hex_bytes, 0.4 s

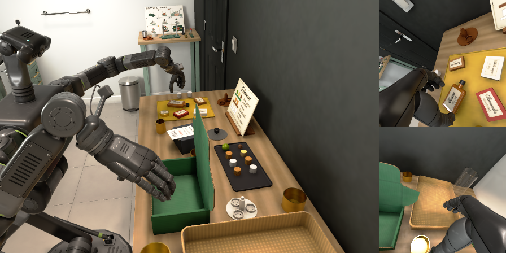R -108 417 470, 7 97 23, 96 0 -27, 96, tips 15 -12 123, 21 106 124, 4 106 125, -13 107 122, -28 104 102. L -89 602 1400, -14 99 3, -64 -6 -77, 62, tips 15 -12 125, 21 -87 126, 4 -91 125, -12 -91 122, -27 -93 108. Base. Camera 731, -1 51 86, 100 3 0

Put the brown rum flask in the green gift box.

8008008008008008000008008008008008008008008008008008008008008008007506AB99A8349125014287F38FE7FE8007967F78017E17FF800800800800800800800800800
